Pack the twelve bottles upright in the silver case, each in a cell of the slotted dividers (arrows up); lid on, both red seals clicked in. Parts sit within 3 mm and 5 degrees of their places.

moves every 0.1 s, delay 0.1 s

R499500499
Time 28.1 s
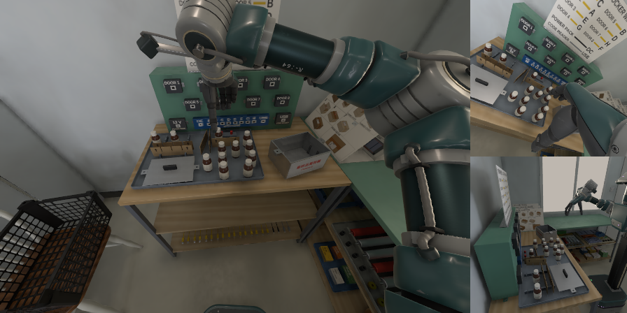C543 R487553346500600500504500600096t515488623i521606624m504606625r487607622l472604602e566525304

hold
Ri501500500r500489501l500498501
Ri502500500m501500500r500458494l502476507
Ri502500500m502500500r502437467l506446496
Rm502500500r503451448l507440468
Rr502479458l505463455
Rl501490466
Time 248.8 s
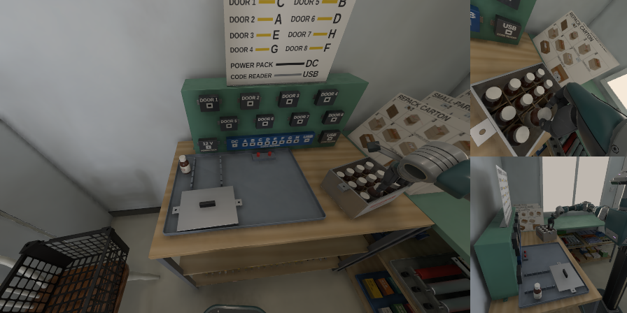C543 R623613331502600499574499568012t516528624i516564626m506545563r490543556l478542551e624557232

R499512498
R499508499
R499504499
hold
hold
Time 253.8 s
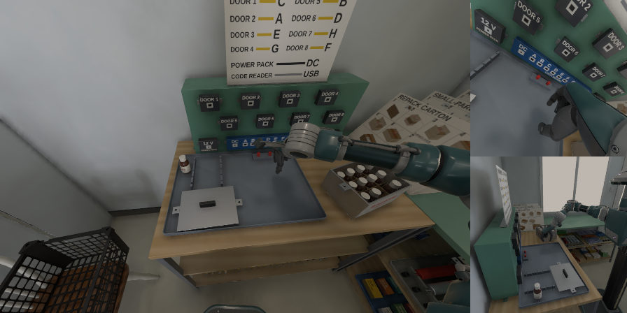C543 R532607353501600501500499600025t515519624i515575625m506544574r490540566l478539559e603549286

R447499512500488501500e471498529
R448500512500488501500e468500528
R448500512501489500500e466501527
R447500511501489500500e464500525
R447500511500488501500
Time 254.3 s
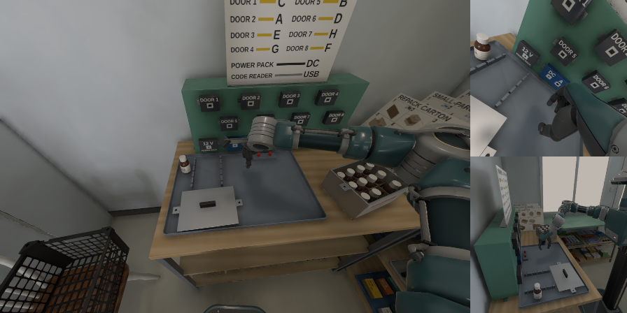C543 R503607360501600501478500598025t515519624i515575625m506544574r490540566l478539559e584548301

R448500512500488501500
R448500512500488500500
R448500512501488500500e458503517
R447500511501488501500e458502514
R447500511500489501500
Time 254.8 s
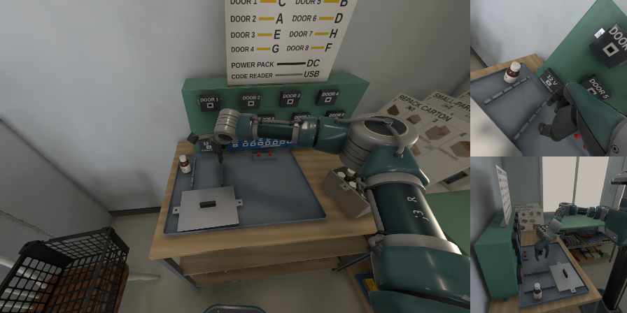C543 R478608366500600500459500591025t515519624i515575625m506544574r490540566l478539559e567549310

R448500512500489500500
R449500512501488500500
R450500511501488501500
R457500509501490501500
R465500507501493500500e463514499
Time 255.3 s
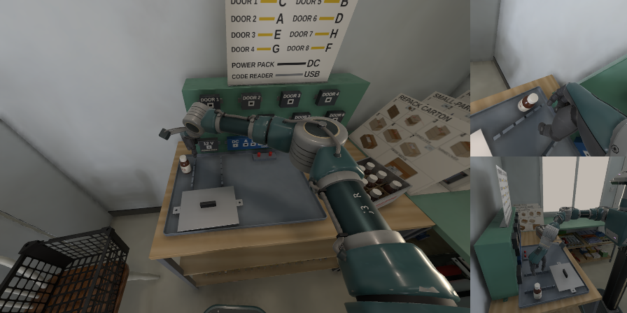C543 R449608373500600500439500579025t515519624i515575625m506544574r490540566l478539559e538554314

R475500505500495500500e471514497
R483500503500496500500e480508499
R491500502
R496500500501499500500
hold
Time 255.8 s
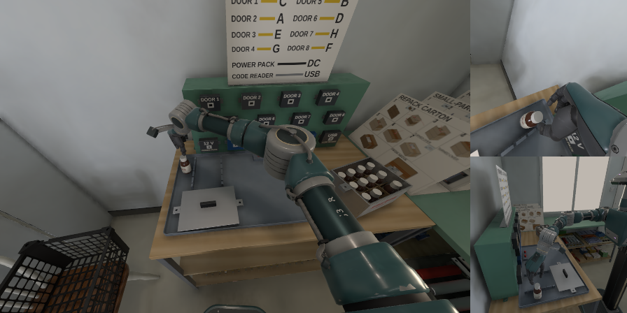C543 R440608375500600499434501575025t515519624i515575625m506544574r490540566l478539559e528558314

R500499499
hold
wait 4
R501500499
hold
hold
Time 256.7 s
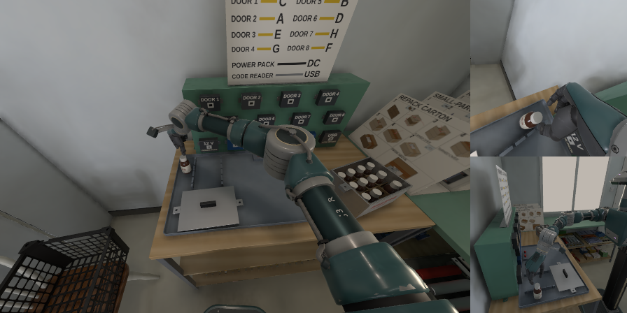C543 R440608376500600500434500575025t515519624i515575625m506544574r490540566l478539559e528558314

R500501498
R501507498
R501513498
R500517498
R500519498t500504500i499499500
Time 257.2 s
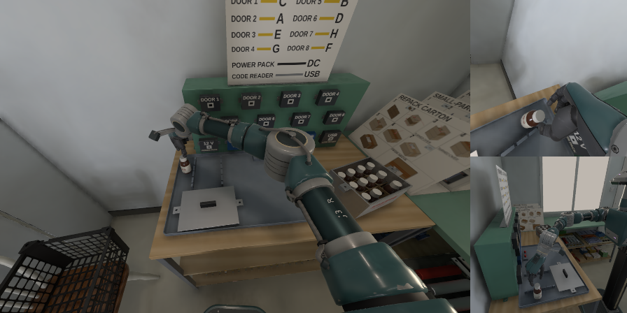C543 R441613375500600500434500575025t515519624i515575625m506544574r490540566l478539559e528561314

R500517498t500506500i499497500
R500513498t500506500i500496500
R500507499t500505500i500496500
R500502499t500504500i500496500
Rt500504500i500496500
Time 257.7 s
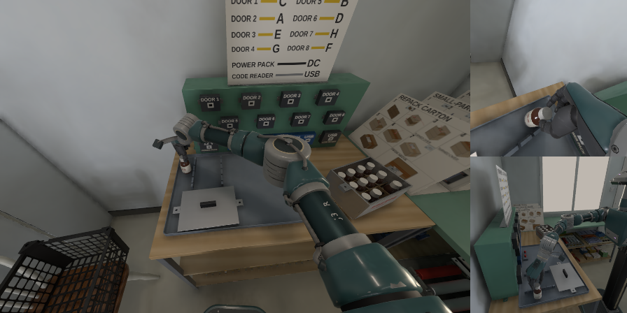C543 R441619375500600500434500575015t515527624i515570625m506544574r490540566l478539559e528564313

Rt500504500i500496500
Rt500499500i500496500
Rt500504498
Rt501513496i502489497m500500497r500500497l501500498
Rt502522493i503482494
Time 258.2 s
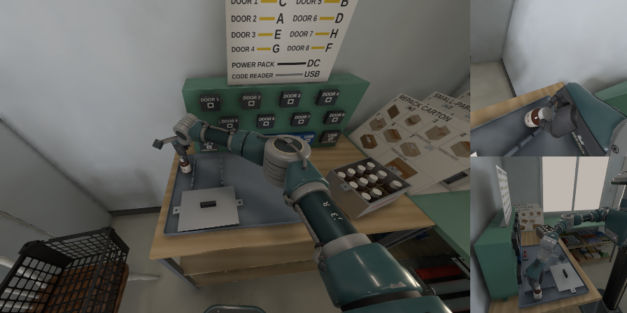C543 R441619375500600500434500575012t515529624i515567625m506544573r490540565l479539559e528564313

Ri503481494m500500497r500500497l501501497
Rt502521494m500500497r500500497
Rm500500497r500500497l500500498
Rm500500497r500500497l500500498
Ri503481493m500500497r500500497l500500498
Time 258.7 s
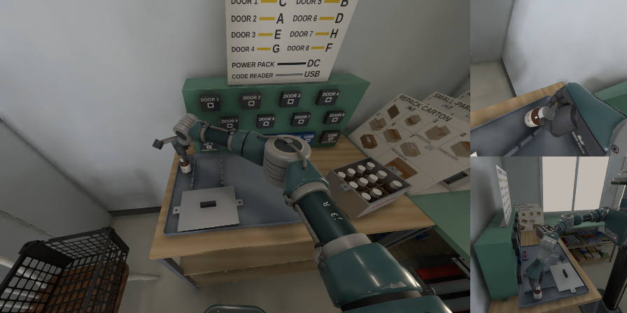C543 R441619375500600500434500575010t515530624i516567625m507544568r490540561l479540555e528564313

R500498499
R500491499500502501500t502520493m500500497r500501497l500501498
R500481499500504501500
R502468498500506500500e499480502
R504458498500508500500m500501498r500501499l500501498
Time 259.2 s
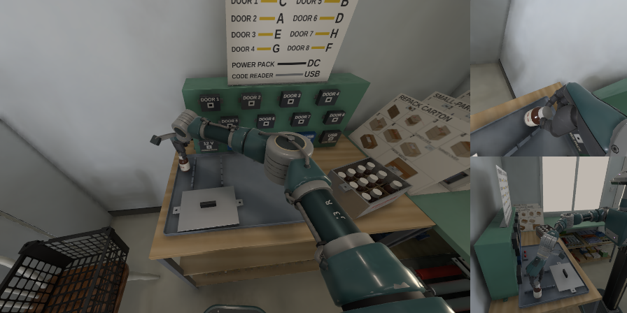C543 R441612375499600500438500578010t515530624i517567625m507544564r490541557l478541552e529560314

R514454496500511500500
R525455494500514500500
R537461492500514500500i501480494r499502499e532472500
R545471490500514499500e538476498
R551480488500514499500e544484496
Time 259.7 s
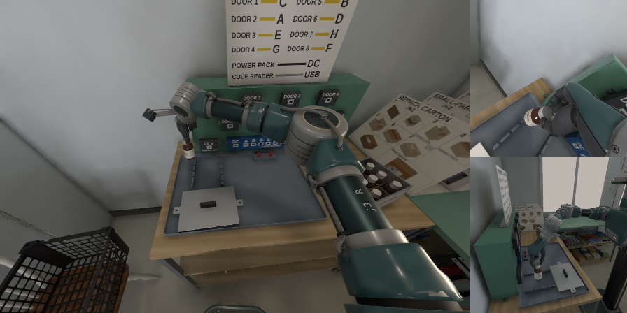C543 R456590372500600500458499591010t515531624i515567625m507545563r490543556l478542551e543545314

R552486488500513500500e546490494
R553493488499512500500e546492491
R554497488499511499500
R554499487499510499500
R554500487499510499500
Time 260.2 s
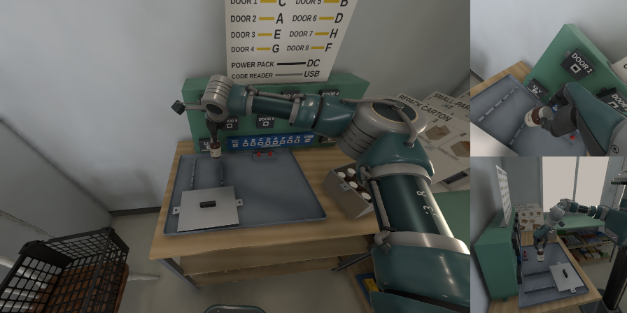C543 R485586366499600501480499598010t516531624i515567625m507545563r490543556l478542550e568541308

R554501488499511499500e542499482
R553500488499511500500e541498479
R553500487500511500500e540501477
R553500487500511499500e539504475
R553500488499510499500e535503474
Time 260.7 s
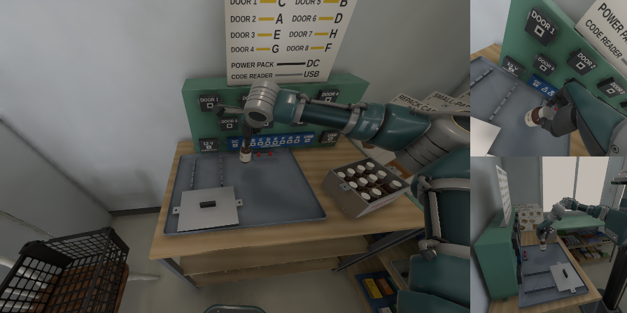C543 R514587360499600501500499600010t516531624i515567625m507545563r490543556l478542550e590541296

R553500488499510499500e535503471
R553499488499511499500e533505470
R553499488500511499500e530505469
R552499488500510500500e528505467
R552500487500510500500e526507466
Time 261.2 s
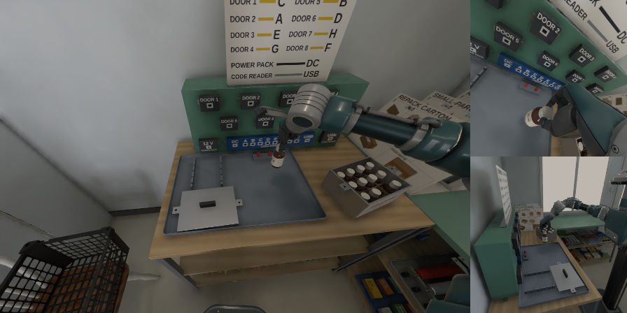C543 R544587354499600501520500598010t516531624i515567625m507545563r490543556l478542550e607543280

R553500487500511499500e523506466
R553499488499511499500
R553499488499511500500
R553499488500511500500
R553499487500510499500
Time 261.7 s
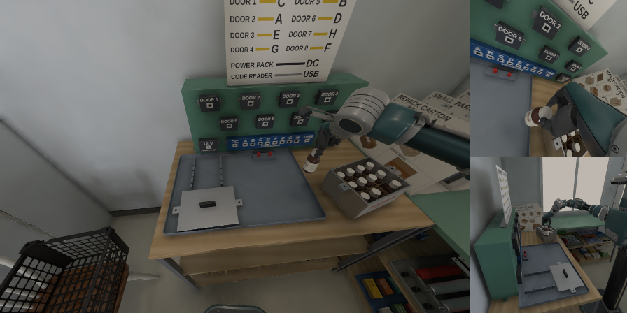C543 R573587348499600500540500592010t516531624i515567625m507545563r490543556l478542550e618548261

R552499487500510499500
R552500488500511499500
R553499488500511500500
R553499488500511500500
R552499487500511499500t501519494
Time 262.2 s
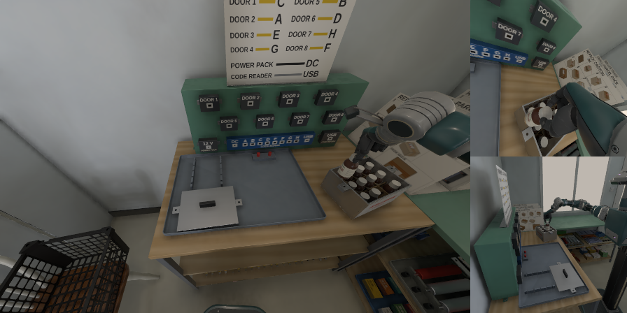C543 R600587342499600500555500583010t516531624i515567625m507545563r490543556l478542550e622552248

R552499487500510499500
R551499488500510499500
R545499489500509499500
R538499491500508500500
R528498493500506500500
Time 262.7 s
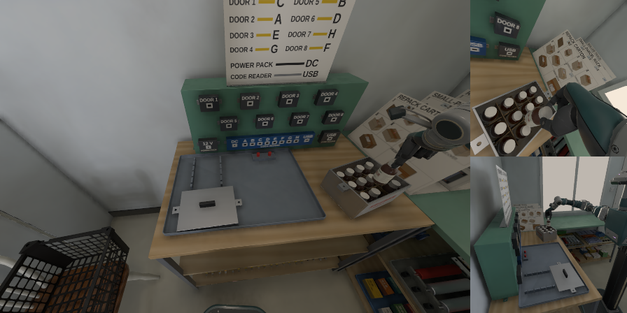C543 R629587336499600500571500571011t515530624i515567625m507545563r490543556l478542550e624555237

R518498495500504499500
R509499497
R504499498
R500499498501501500500
hold
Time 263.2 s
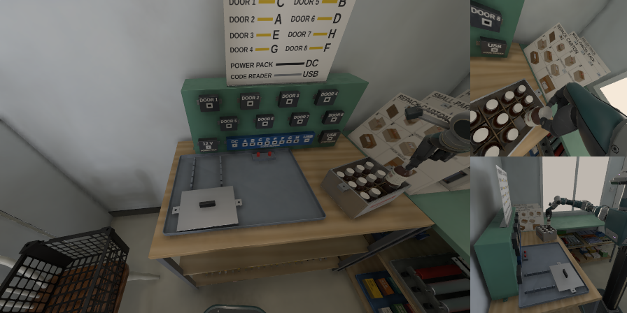C543 R635587335500600500574500568011t515530624i515567625m507545563r490543556l478542550e624555235

hold
hold
hold
hold
R499498499
hold
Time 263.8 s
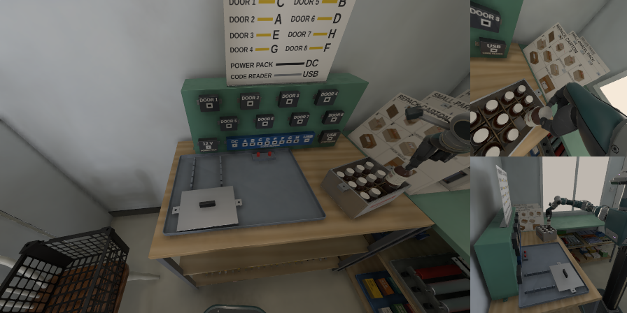C543 R635587335500600501574500568011t515530624i515567625m507545563r490543556l478542550e624555235

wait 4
R498499499
hold
R498498499
Rt500519493i504479493
hold
R499500499
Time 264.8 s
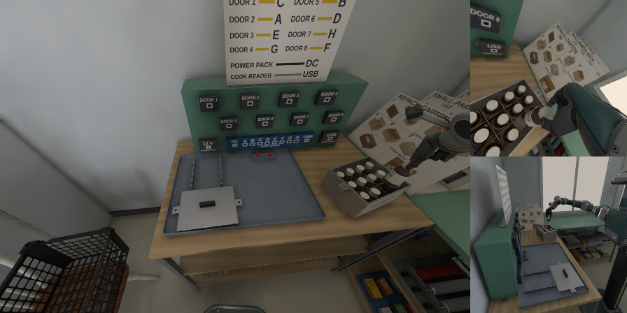C543 R635587335500600501574500567011t514530624i516567625m507545563r490543556l478542550e624555235

R498507498
R498515498500500499500
R499522498
R499528498
R499532498t503519494
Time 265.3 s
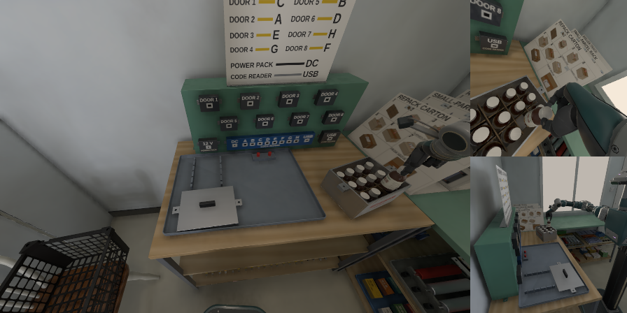C543 R635597335500600500574499568010t514530624i516567625m507545563r490543556l478542550e624556234

R498532499
R498531499
R498529499
R499523499
R499517499
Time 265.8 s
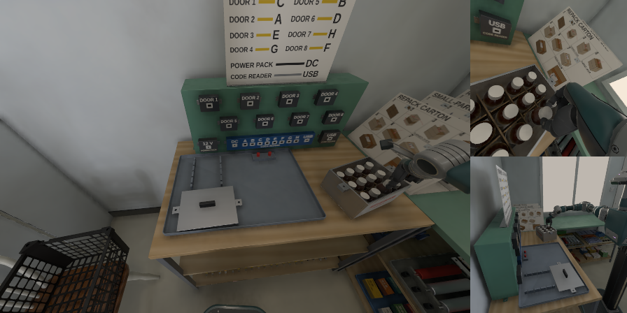C543 R634613335500600500574500568011t514530624i516567625m507545563r490543556l478542550e624557234

R499512499
R499509499500500499500
R499505498
hold
Rt504519494i502480493
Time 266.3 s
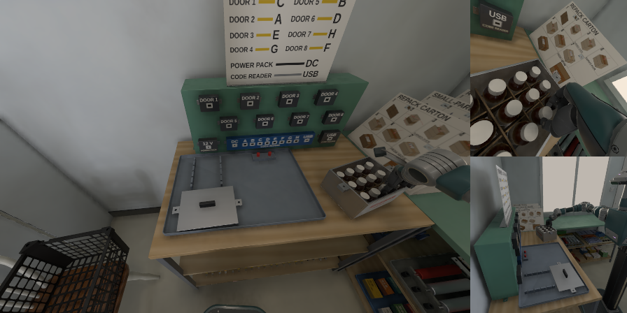C543 R634618335501600501574499568011t514530624i516567625m507545563r490543556l478542550e624558234

hold
hold
Rt501510497i501490497
Rt499500500i501500500
Rt499499500i501501500
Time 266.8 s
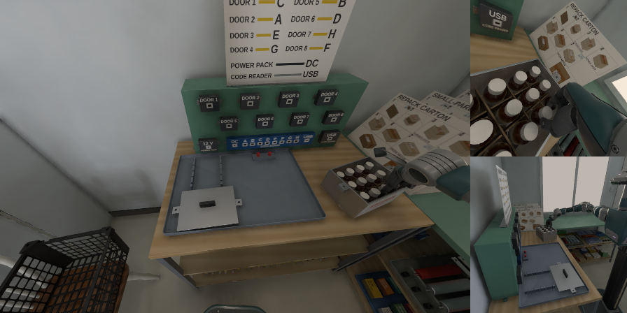C543 R634618335501600500574499568013t515529624i515568625m507545563r490543556l478542550e624558234

Rt499499500i501501500
Rt499499500i500501500
Rt500499500i500501500
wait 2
R499496499i500499500
R499489499t500497500m500499503r500498502l500499502
R499482500m500499506r500498504l500499503
R498476500m500500506
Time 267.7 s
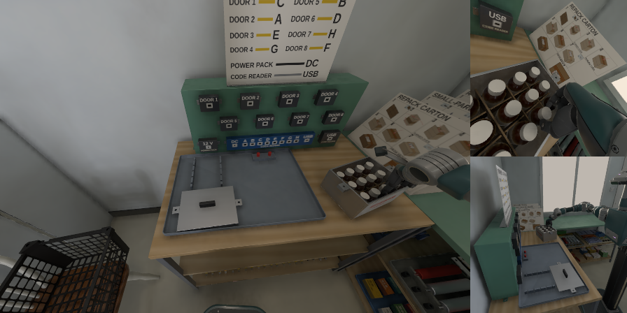C543 R634615335501600500574499568016t515526624i516569625m507544564r490542557l478541552e624557234

R498476499i499501500m500500506l501498505
R499481499m500500505r500499505
R499488499m500500502l500500503
R499494499m500500502r500500504l500500502
Rm500500502r500500502
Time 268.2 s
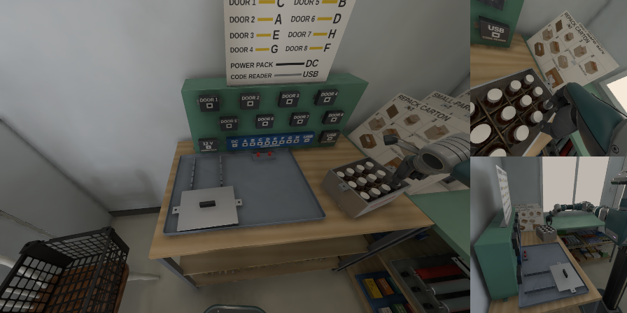C543 R634606335501600500574499568017t515524624i515570625m507544572r490540564l478540557e624557234

Rr500500502l501500501
Rl501500501
Rt500498501i500502501m500500502
Rt500491502i501510502m499501510
Rt500479502i503521502m498512533
Rt501471499i507528499m497543547
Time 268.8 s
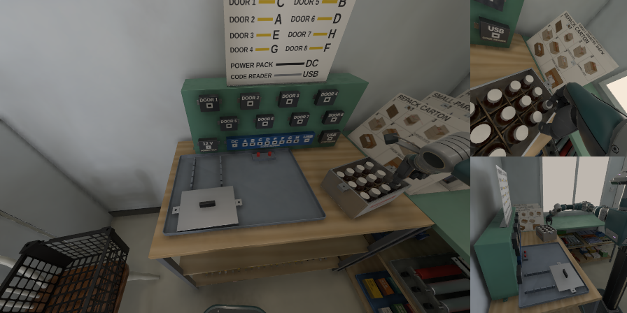C543 R634606335501600500574499568034t514514626i516582627m506545589r490540566l479539559e624557234

Rt501474497m499557537
Ri505514497m502542516
Rt500493498m503525501
hold
hold
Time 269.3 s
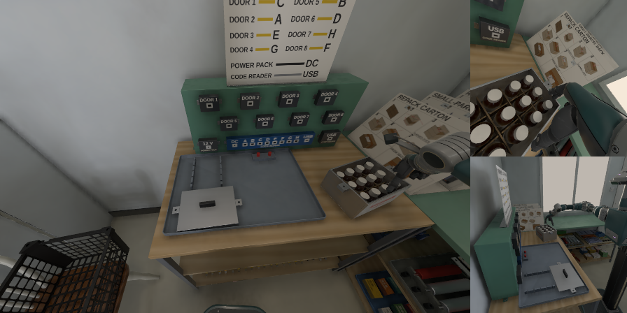C543 R634606335501600500574499568096t515488623i523606624m507605626r490540566l479539559e624557234

hold
R490499499500499500500t500510501i500494501m500494500
R480499498500497500500t500516501i500489501m500488500
R468499498500495500500t500515501i500488501m500488500
R459499497500494500500t500512500i500488500m500488500
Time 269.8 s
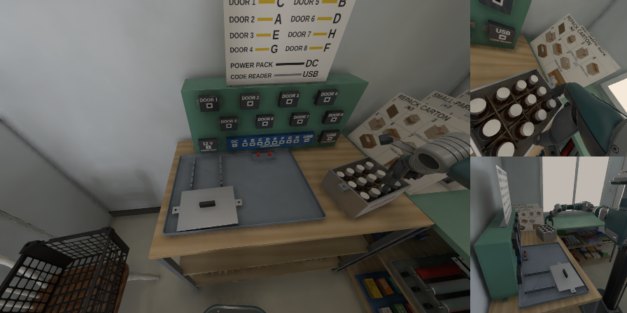C543 R627606334501600501571499571078t515503624i523595625m507596625r490540566l479539559e624557234

R451500497500492500500t500513500i500488500m500488500
R446500498500491500500t500514500i500489500m500488500
R444499498501492500500t500513500i501489500m500488500
R445499497501492500500t500510500i501488500m500488500
R445500497500491500500t500508500i500488500m500488500
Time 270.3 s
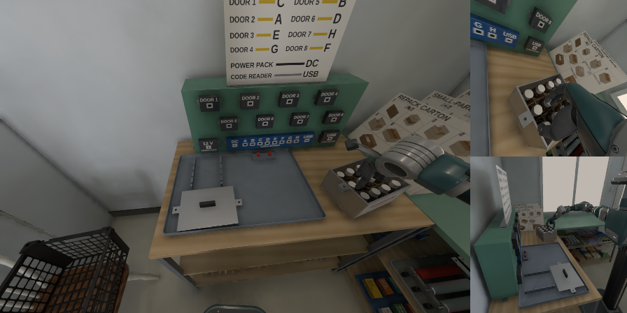C543 R602606334501600502561498579043t515520624i524578626m507579625r490540566l479539559e624557237

R445499497500491500500t500500499i500498500m500499500e497498522
R445499498500492500500t500508498i499496499m500496499r500500498l500500499
R444499498500492500500t500502500i500496500m500496500r501500500l500500501
R444500497500491500500t500505499i500495499m500495499r500500499l501500500
R445500497501491500500t500497501i500499500m500499500r500500501l500500501
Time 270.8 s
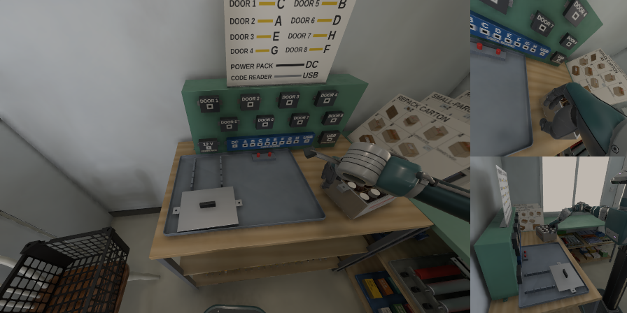C543 R569607332502600502546497589025t515528624i524567625m507568625r490540565l479539559e621558254

R445499497501491500500t500501500i500498500m500499500
R445499497500492500500t501509498i499495499m499495499r500500498l500500498
R445500497500492500500t500501500i500499500m500499500r500500501l501500500e480491542
R444500497500491500500t499496501i500502501m500501501r500500501e476489543
R445498497501491500500l500500501e471495541
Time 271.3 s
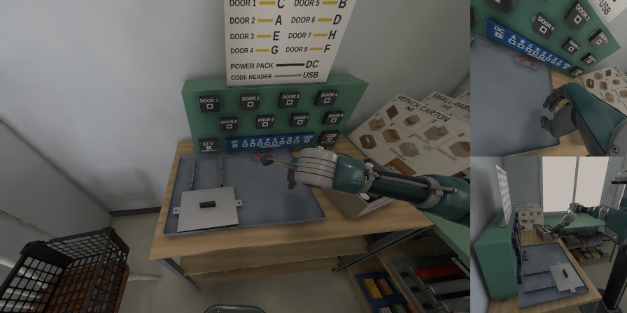C543 R540606331502600504530496595022t515529624i523566625m506566625r490540566l479539559e610557277

R445500497501492500500t500497501e467500541
R445500497500492500500e466501539
R445499497500491500500e462501536
R445499497501491500500e461501533
R445500497501491501500e457501530
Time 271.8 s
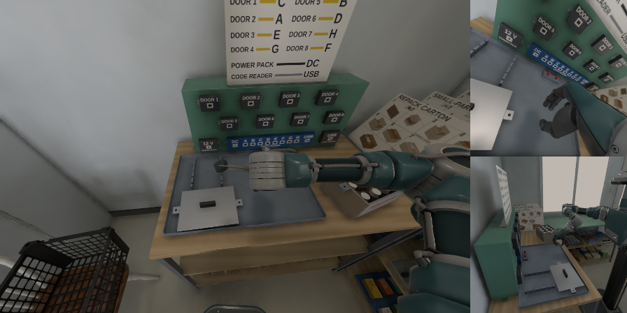C543 R510606330501600505515495599026t515526625i523567626m506567626r490540566l479539559e589556299

R445501496500491501500e456502527
R445502496501491500500e455502524
R446506497501491500500e455504520
R448510497501491500500
R457517497501491501500
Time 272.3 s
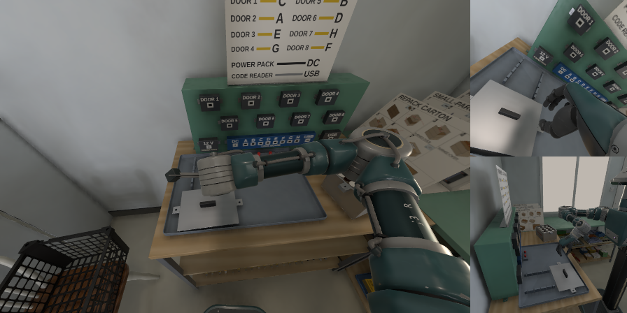C543 R482608328501600506498494600026t515526625i523567626m506567626r490540566l479539559e565557311

R467521498501491501500
R482520498501493500500
R492515499500496500500
R498509499500498501500
R499504499
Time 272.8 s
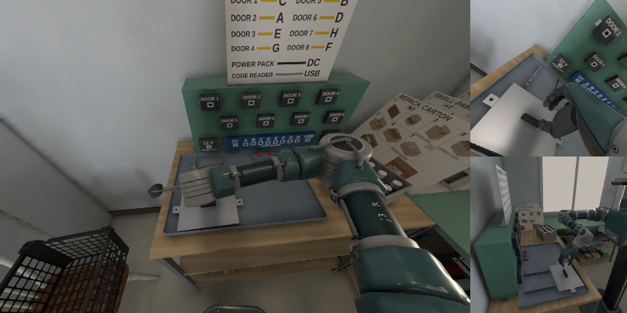C543 R472617328499600506487494599026t515526625i523567626m506567626r490540566l479539559e558563313

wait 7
R499500499
hold
R499501499
hold
hold
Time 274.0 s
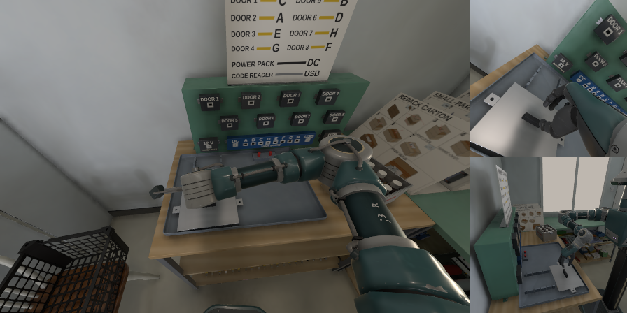C543 R472617328499600506487493599026t515526625i523567626m506567626r490540566l479539559e559564313

R499507499e500499500
R499515499e498505499
R499523499e500511499
R500529498501499500500
R500527498
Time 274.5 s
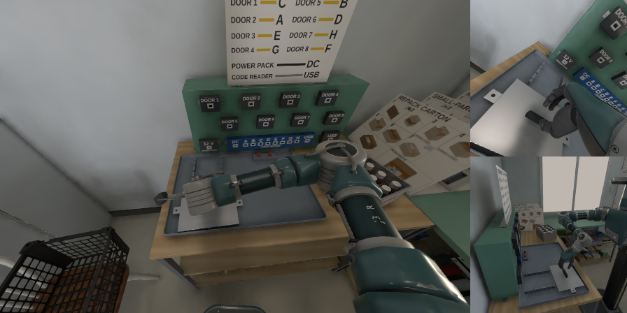C543 R472627328499600507487493599026t515526625i523567626m506567626r490540566l479539559e558568312

R500522499t500504500i500496500m500497500
R499517499t500506500i500493500m500495500
R499514498t500506500m500494500
R499507499t500505500i500493500m500494500
Rt500505500i500493500m500494500
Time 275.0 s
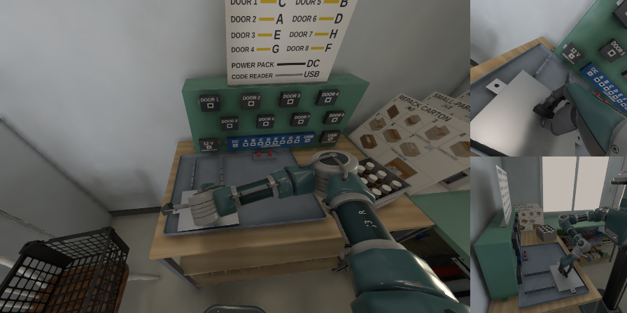C543 R472636328499600507486493599012t515533625i524560626m506561626r490540566l479539559e558574311

R499500499t500505500i500493500m500494500
Rt500501499i500496498m500499499
Rt501510496i499493497m500496497r500500499l500500499
Rt502519493i498490496m499492496r500500497l501500497
Rt502523491i497487495m499490495
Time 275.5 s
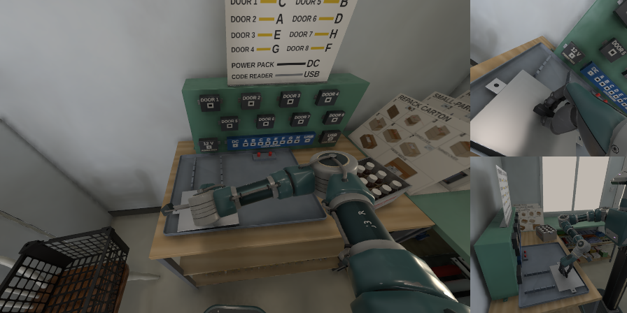C543 R472636328499600507487493599007t515535624i524557626m506558625r490540565l479539558e558574311

Rr500500497l501501497
R499498499m500490495r500500497
R499491499i497486495r500500497l500500498
R499481500r500500497l500500498
R499470500e502481503
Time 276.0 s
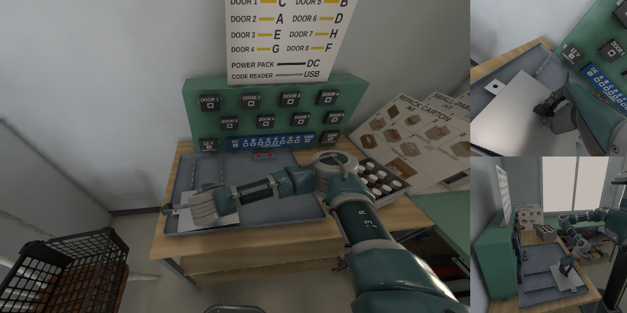C543 R472633328499600507487493599007t515535624i524556626m507557625r490540560l479540554e558572311

R499462499500499500500r500501497l500501498e502476503
R499455500500498500500e504474502
R502452500e508472501
R512457501500498499500t503523491i497488495r499501499l500501498e517475497
R524464502500498499500
